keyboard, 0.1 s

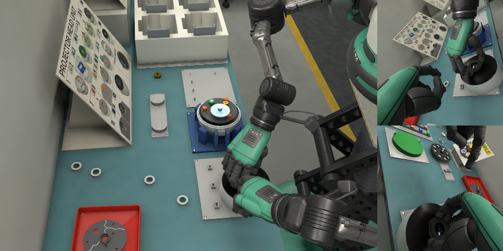R 145 800 626, 0 100 0, -63 -1 -78, 38, tips 15 21 124, 21 73 126, 4 74 126, -12 66 122, -28 68 109. L 131 722 480, -14 97 18, 56 22 -80, 0, tips 33 -78 95, 29 -110 122, 5 -40 64, -10 -37 59, -22 -38 55. Base. Camera 1672, 0 71 71, 100 0 0

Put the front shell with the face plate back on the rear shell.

R> r4 x15 thumb 0 -1 1
